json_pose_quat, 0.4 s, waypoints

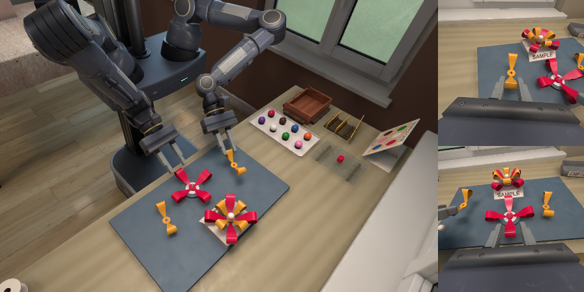R 469 -218 75, 82 0 -57, -1 -100 -1, 39. L 536 -54 82, 77 -24 -59, -30 -95 0, 26. Base. Camera 890 -520 738, -44 51 -74, 71 70 7
{"right": {"position": [0.469, -0.218, 0.075], "rotation": [0.000, -0.887, 0.005, -0.461], "gripper": 0.039}, "left": {"position": [0.536, -0.054, 0.082], "rotation": [0.069, 0.880, -0.136, 0.449], "gripper": 0.026}, "base": [0.000, 0.000, 0.000]}

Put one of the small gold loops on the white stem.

{"right": {"position": [0.510, -0.321, 0.088], "rotation": [-0.064, -0.881, 0.131, -0.451]}, "left": {"position": [0.514, -0.142, 0.097], "rotation": [0.175, 0.823, -0.339, 0.421], "gripper": 0.023}}
